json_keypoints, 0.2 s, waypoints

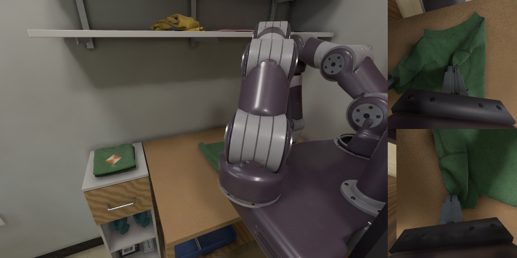R 284 -183 798, 0 0 -100, 86 50 0, 2. L 281 3 818, 0 0 -100, 37 93 0, 3. Base. Camera -170 399 1322, 83 -31 -46, -35 -94 0
{"right": {"points": [284.7, -182.4, 917.6, 274.6, -188.3, 797.7, 293.8, -177.0, 797.5]}, "left": {"points": [280.4, 3.9, 937.7, 285.1, 14.0, 817.7, 276.7, -7.1, 817.7]}, "base": [0.0, 0.0, 0.000]}

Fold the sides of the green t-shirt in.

{"right": {"points": [284.7, -182.4, 916.1, 275.6, -187.8, 796.1, 292.9, -177.7, 796.0]}, "left": {"points": [282.2, 2.3, 933.0, 291.3, 23.5, 813.0, 273.9, -19.8, 813.1]}, "base": [0.1, 0.0, 0.000]}
